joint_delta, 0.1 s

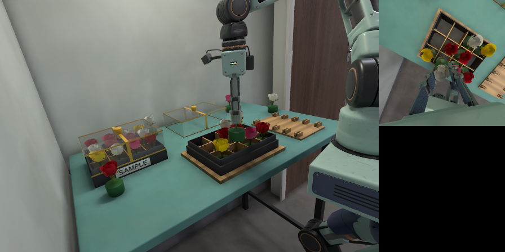R joints 64 42 108 128 -41 72 30, 327 113 166, 0 2 -100, 58 -82 -2, 37. Torso joints 295. Base. Camera -42 590 371, 73 -58 -35, -66 -75 -12

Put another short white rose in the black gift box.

R492500481507491485502499
